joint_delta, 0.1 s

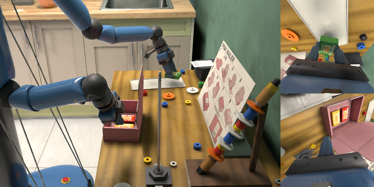R joints 10 -5 113 32 -99 1, 440 -164 140, 21 49 -85, 1 87 50, 0. L joints 27 27 58 19 -68 -49, 629 415 60, 40 -14 -91, 31 95 0, 48. Torso joints 687. Base. Camera 600 -1089 753, -8 88 -48, 100 8 -2

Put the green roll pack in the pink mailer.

R500499501500500499500 L487419685481410561497
